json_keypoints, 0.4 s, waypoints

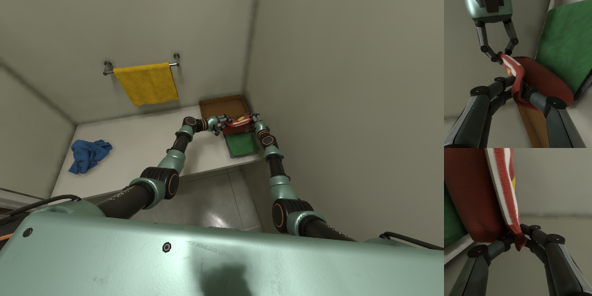R 738 -115 171, 93 27 -25, 24 6 97, 2, tips 0 -10 145, 12 9 147, -12 10 147. L 694 17 171, 51 -78 -36, -20 31 -93, 2, tips 0 9 146, 12 -10 148, -12 -10 147. Base. Head 5 57. Camera 124 6 790, 54 5 -84, 9 -100 0
{"right": {"points": [626.2, -147.6, 200.5, 735.4, -116.2, 160.5, 740.6, -114.8, 181.7], "thumb": [0.0, -9.8, 145.0], "index": [11.5, 8.7, 147.3], "middle": [-11.5, 9.6, 147.1]}, "left": {"points": [633.4, 110.9, 214.6, 692.1, 20.5, 160.9, 696.4, 13.8, 181.2], "thumb": [0.0, 8.8, 146.0], "index": [11.5, -10.4, 147.9], "middle": [-11.5, -9.7, 147.5]}, "base": [0.0, 0.0, 0.000], "head": [0.087, 0.995]}

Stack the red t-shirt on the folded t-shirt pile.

{"right": {"points": [559.6, -168.4, 143.7, 664.4, -140.0, 91.7, 671.3, -138.2, 110.3], "thumb": [0.0, 19.6, 127.4], "index": [11.5, -16.7, 133.0], "middle": [-11.5, -15.3, 133.5]}, "left": {"points": [577.2, 93.3, 147.2, 623.0, -2.9, 91.1, 626.3, -9.9, 109.5], "thumb": [0.0, -23.0, 125.7], "index": [11.5, 16.9, 132.9], "middle": [-11.5, 16.6, 132.9]}}
